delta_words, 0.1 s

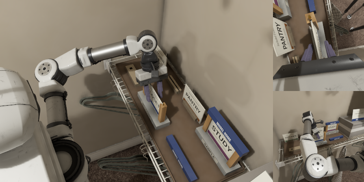R 72 696 562, 15 93 -34, -93 1 -38, 40. Base. Camera 1833, 0 76 65, 100 0 0

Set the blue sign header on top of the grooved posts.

R up 1 tipaway 0 open 15 B500500500
